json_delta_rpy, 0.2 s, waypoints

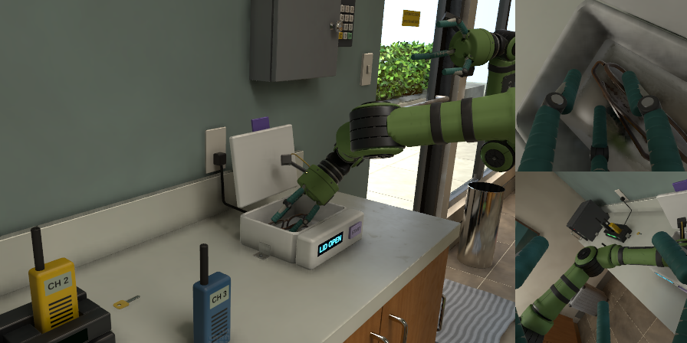R 398 -29 432, 43 90 -7, 86 -43 -26, 102. L 597 219 51, 36 64 -69, 84 -54 -6, 48. Camera 2 1034 464, 61 -74 -28, -77 -64 2

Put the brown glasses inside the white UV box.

{"right": {"position": {"x": 0.1, "y": 0.0, "z": -0.1}}, "left": {"position": {"x": 0.0, "y": 0.0, "z": 2.0}, "rotation": {"roll": 0.1, "pitch": 0.0, "yaw": -0.1}, "grip": 0.59}}
